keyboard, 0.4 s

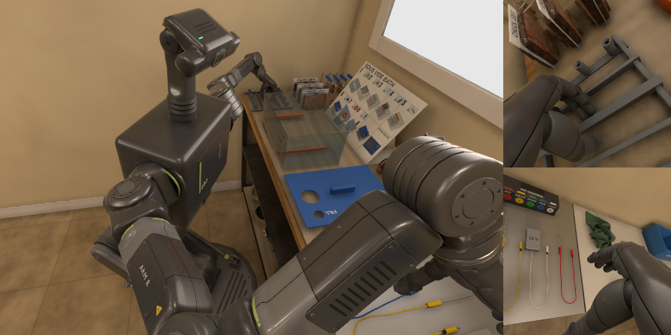R 273 355 149, 0 100 0, 95 0 -31, 96, tips 15 -12 123, 21 106 124, 4 106 125, -13 107 122, -28 104 102. L 110 690 1362, -10 99 -3, -97 -10 -20, 28, tips 15 -25 124, 24 -68 125, 6 -68 125, -10 -40 66, -22 -39 60. Base. Camera 719, 2 66 75, 100 -4 0

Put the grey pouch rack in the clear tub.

L> x11 thumb 0 -6 0 index 0 4 1 middle -1 5 0
